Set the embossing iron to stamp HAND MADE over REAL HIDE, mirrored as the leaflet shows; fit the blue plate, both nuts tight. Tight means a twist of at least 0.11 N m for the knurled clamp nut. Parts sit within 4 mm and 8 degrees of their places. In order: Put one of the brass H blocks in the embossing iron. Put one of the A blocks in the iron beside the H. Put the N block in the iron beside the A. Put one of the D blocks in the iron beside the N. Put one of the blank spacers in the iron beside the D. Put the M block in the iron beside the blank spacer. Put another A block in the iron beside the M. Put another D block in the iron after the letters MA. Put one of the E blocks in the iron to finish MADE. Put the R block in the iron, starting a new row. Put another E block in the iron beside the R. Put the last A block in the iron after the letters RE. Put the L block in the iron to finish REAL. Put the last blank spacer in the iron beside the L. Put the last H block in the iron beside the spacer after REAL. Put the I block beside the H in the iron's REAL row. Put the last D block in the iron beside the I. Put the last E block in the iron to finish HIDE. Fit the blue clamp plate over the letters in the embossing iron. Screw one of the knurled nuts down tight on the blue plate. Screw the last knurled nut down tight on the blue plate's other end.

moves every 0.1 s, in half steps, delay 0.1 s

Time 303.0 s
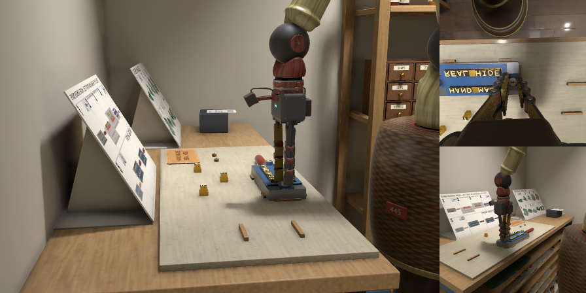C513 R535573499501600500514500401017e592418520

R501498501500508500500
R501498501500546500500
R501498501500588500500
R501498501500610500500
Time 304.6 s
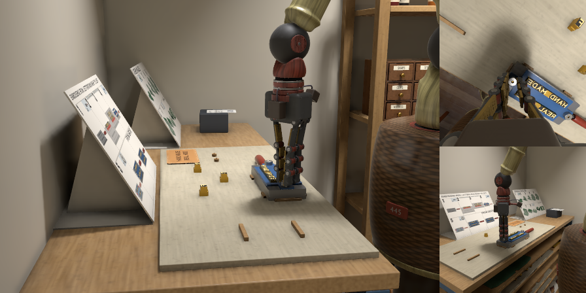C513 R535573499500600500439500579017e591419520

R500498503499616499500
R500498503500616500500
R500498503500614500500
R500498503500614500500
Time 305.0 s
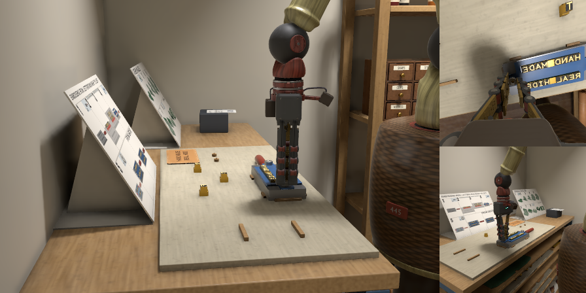C513 R535573499501600500518500598017e591419520

R500498503500616500500
R501498501500616500500
R501498501500616500500
R501498501500614500500
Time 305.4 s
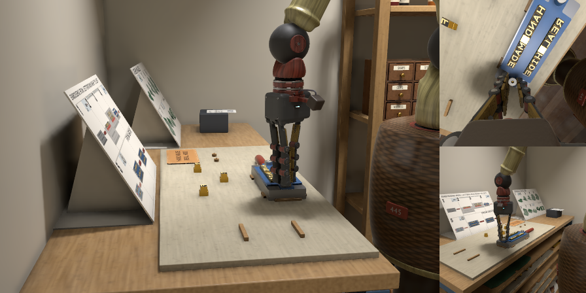C513 R535573499501600500585499552017e591419520

R500498503500614500500
R500498503500616500500
R501498501500616500500
R501498501500616500500
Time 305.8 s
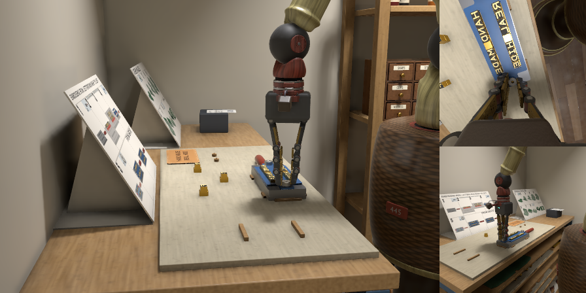C513 R535573499501600500596499472017e591418520

R501498501500608500500
R501498501500568500500
R503498503500526500500
hold
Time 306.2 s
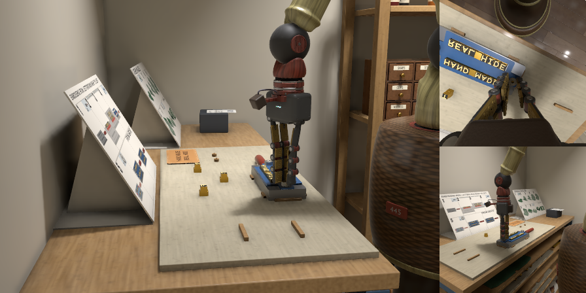C513 R535573499500600500555500416017e591418520

hold
R503498503500500500514
R503498503500500500508
hold
hold
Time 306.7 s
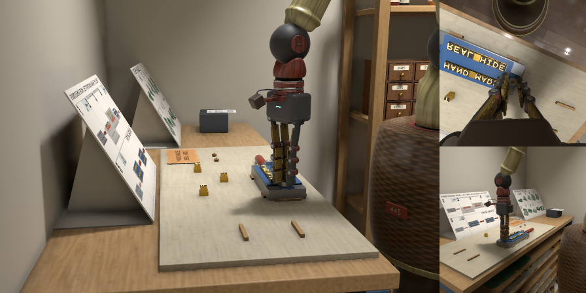C513 R535573499500600500553500415017e591418520

hold
R499496501
R499496501500492500500
R501492501500452500500
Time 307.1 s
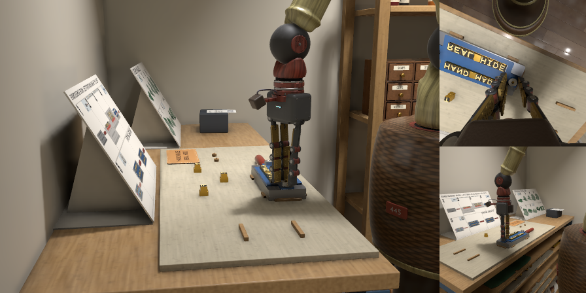C513 R535573499500600500553500415025e591418520

R501490501500410500500
R501492501500390500500
R501496501500386500500
R501496501500384500500
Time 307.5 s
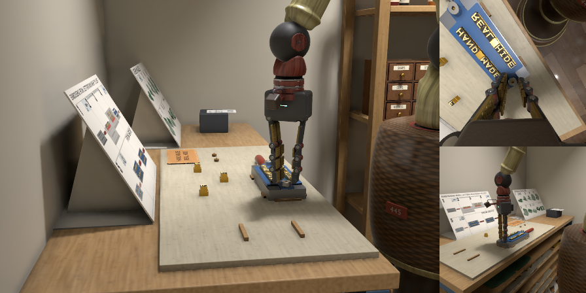C513 R535573499501600500593500463025e592418520

R501496501500384500500
R501496501500386500500
R500498503500386500500
R500498503499384499500
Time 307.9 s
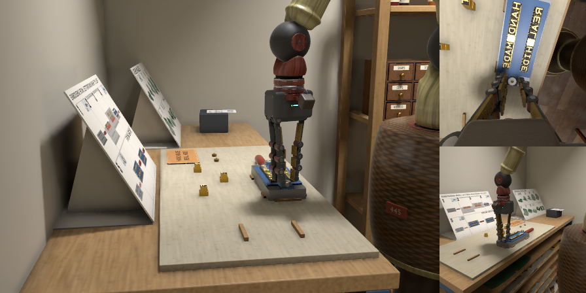C513 R535572499501600500590499544025e592418520

R501498501499384499500
R501496501499384501500
R501496501499384501500
R501496501500386500500
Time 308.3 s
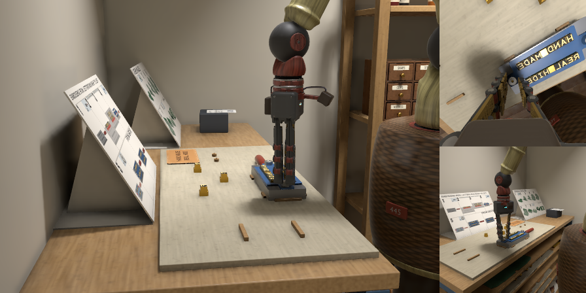C513 R535572499501600500526500596025e592418520

R499498501500386500500
R500498500500384500500
R501498501500384500500
R501500501500384503500
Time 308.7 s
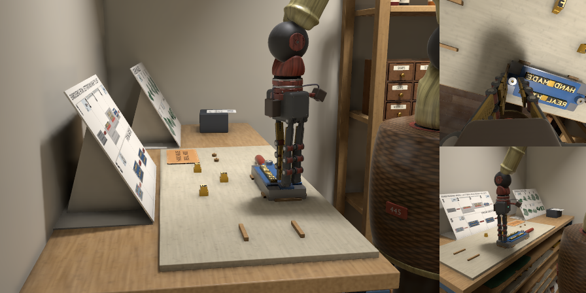C513 R535573499501600500446501584025e592418520

R501502501499392501483
R501502501500432500500
R501498501500474500500
hold
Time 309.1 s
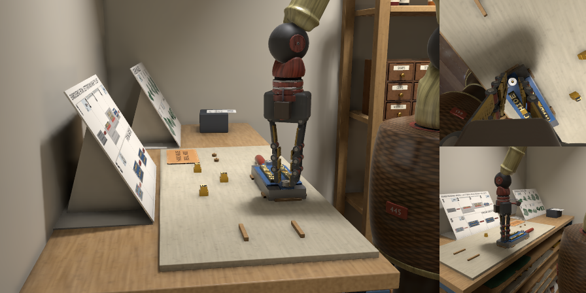C513 R535573499501600500407501537025e591418520

hold
hold
hold
hold
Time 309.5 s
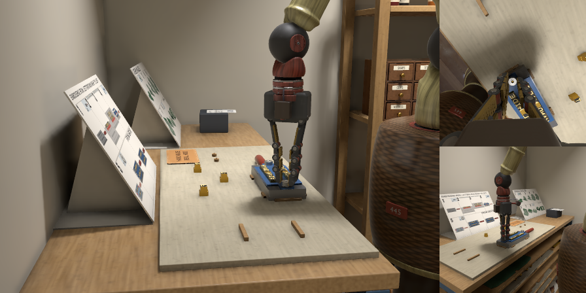C513 R535573499501600500407501537018e591418520

hold
hold
R501498501500508500500
R501498501500546500500
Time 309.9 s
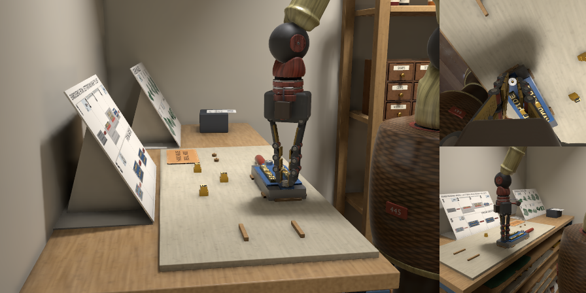C513 R535573499501600500407501537017e591418520

R503498503500588500500
R503498503500610500500
R503498503500616500500
R503498503500616500500
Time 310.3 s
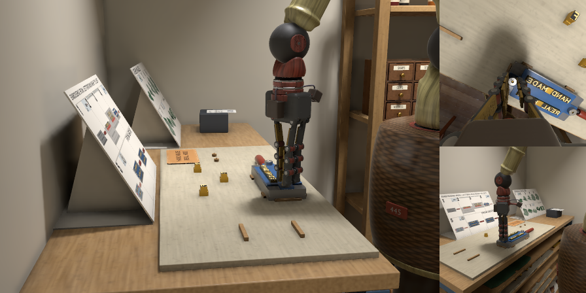C513 R535573499501600500447500585017e592418520

R503498503500616500500
R501498501500614500500
R501498501499614499500
R501498501499616499500
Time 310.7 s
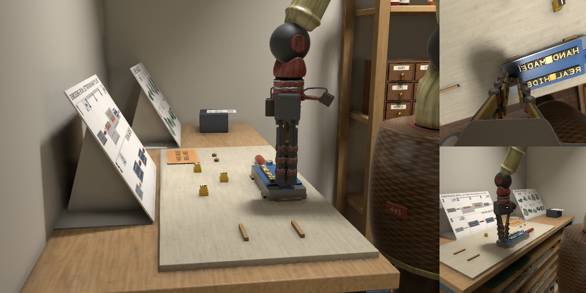C513 R535573499500600500527500596017e592418520

R501498501500616500500
R501498501500616500500
R501498501500490500500
hold
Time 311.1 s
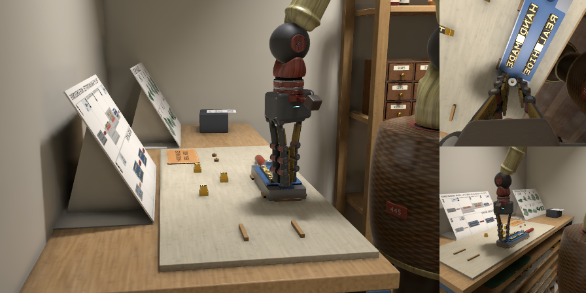C513 R535573499501600500586499550017e591418520

hold
hold
hold
R501498501500528500500
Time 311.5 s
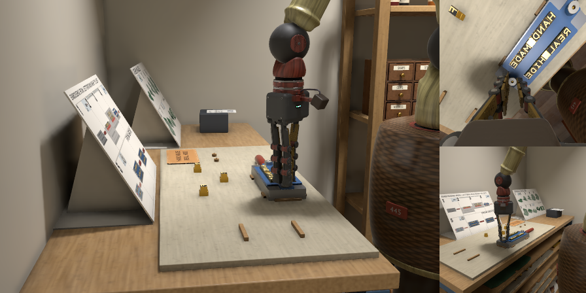C513 R535573499501600500569499573017e591418520

R501500501500554500500
R501500501500568500500
R501500501500564500500
R501500501500542500500
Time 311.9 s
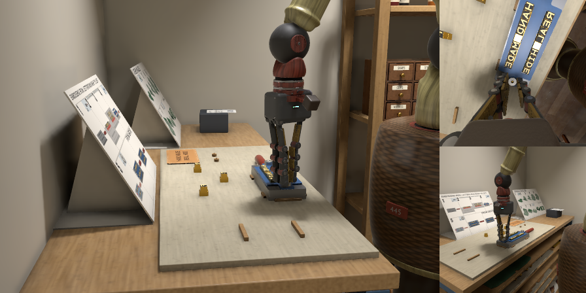C513 R535573499501600500590499543017e591418520

hold
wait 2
R501500501500502500515
R501500501500502500513
hold
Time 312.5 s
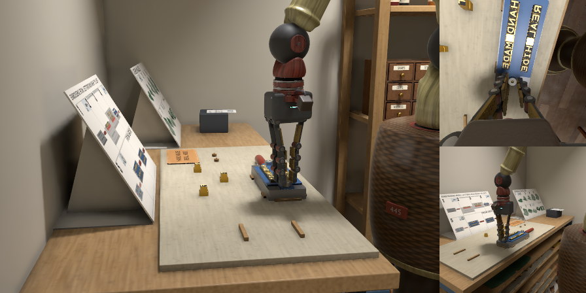C513 R535573499501600500595499532017e591418520

hold
hold
hold
R501482501
